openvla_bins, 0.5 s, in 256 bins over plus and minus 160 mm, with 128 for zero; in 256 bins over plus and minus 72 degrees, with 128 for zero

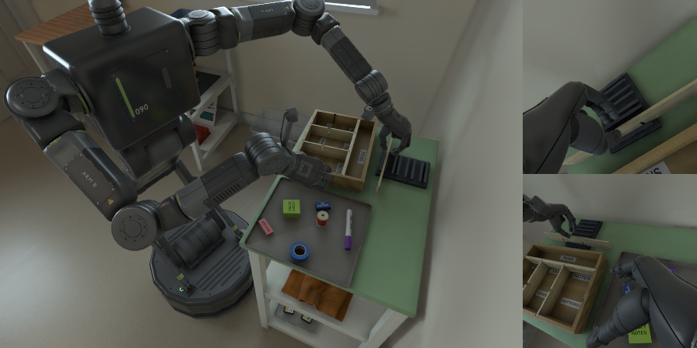R 128 -26 822, 10 -6 99, 92 39 -7, 96, tips 15 -12 123, 21 106 124, 4 106 125, -13 107 122, -28 104 102. L 413 -81 970, 6 67 74, -90 -29 32, 15, tips 15 -32 124, 24 -61 125, 6 -62 125, -10 -40 66, -21 -40 59. Base. Camera 1565, -5 -67 -74

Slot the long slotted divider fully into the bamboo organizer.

128 128 128 128 128 128 255 128 128 128 128 128 128 128 128 128 128 128 128 128 128 128 128 135 136 128 128 128 39 128 128 128 128 128 128 128 128 128 128 128 128 128 128 128 128 128 128
